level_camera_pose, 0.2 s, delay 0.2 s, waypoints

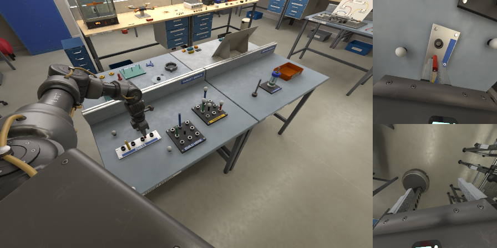R 603 403 -49, 0 100 0, 85 0 -52, 110. L -243 712 558, 0 100 0, 59 0 -81, 12. Base. Head 32 49. Camera 777, 0 75 66, 100 0 0
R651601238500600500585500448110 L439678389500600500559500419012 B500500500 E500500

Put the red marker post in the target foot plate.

L454663389500600500559500419000 E495500
